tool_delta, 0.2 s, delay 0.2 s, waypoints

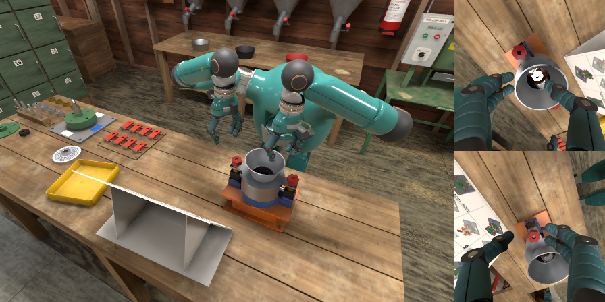R -8 459 605, -1 100 2, 76 -1 65, 50, tips 0 -34 145, 12 33 146, -12 33 146. L 158 459 516, 0 100 0, -88 0 -47, 50, tips 0 34 145, 12 -33 147, -12 -33 147. Base. Camera 726, 0 66 76, 100 1 0

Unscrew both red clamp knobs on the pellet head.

R501500500500499500501t500500501i500501500m500501500 L500501501500500500501t500500500i500500500m500500500 B510530513
